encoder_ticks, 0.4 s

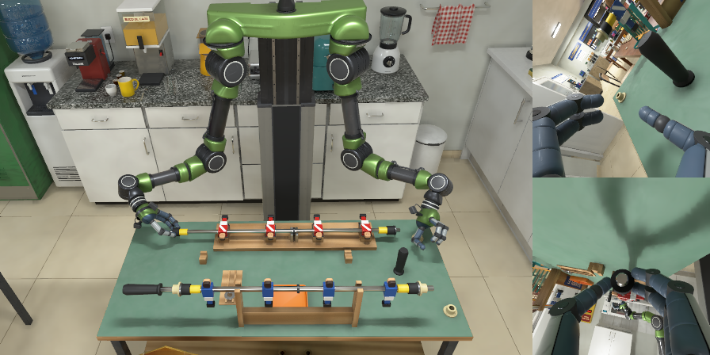R joints 56 11 87 71 -96 145, 439 -428 915, 15 74 -66, -97 -3 -25, 25, tips 0 -20 145, 12 22 146, -12 21 146. L joints 50 6 94 46 -95 -36, 550 472 944, 96 -17 -21, -27 -48 -84, 43, tips 0 30 130, 12 -29 131, -12 -29 131. Torso joints 654. Base. Camera 1513 -24 2022, -78 -4 -62, -2 100 -3
2681,2174,3036,2853,950,3696,25,0,-20,145,12,22,146,-12,21,146,2616,2120,3115,2572,962,1636,43,0,30,130,12,-29,131,-12,-29,131,654,0,0,2048

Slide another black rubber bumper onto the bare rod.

2681,2174,3035,2854,950,3696,10,0,-13,143,12,16,145,-12,16,145,2616,2120,3115,2572,962,1637,86,0,59,145,12,-56,146,-12,-57,146,654,0,0,2048
